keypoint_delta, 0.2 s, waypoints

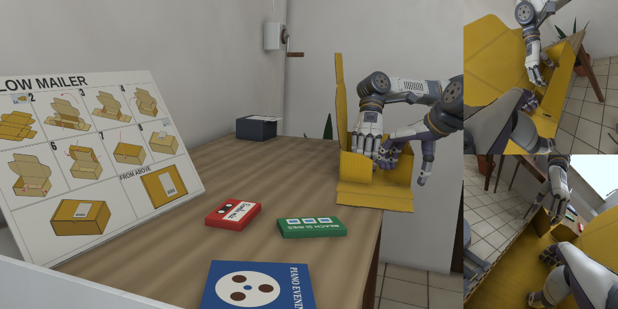R 378 282 1063, -1 100 0, -35 -1 -94, 70, tips 15 4 124, 21 90 125, 4 89 125, -12 90 121, -27 88 110. L 395 256 886, -7 99 14, 43 16 -89, 71, tips 15 -4 124, 21 -90 126, 4 -90 125, -13 -90 121, -28 -92 108. Base. Camera 1079, 0 24 97, 100 0 0

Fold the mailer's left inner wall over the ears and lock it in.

R499511500502501496505501505t499503501i499499500m500505501r500500500l499503499 L522501520498499504502501496t500500501i500500500m500500501r500500500l500500500
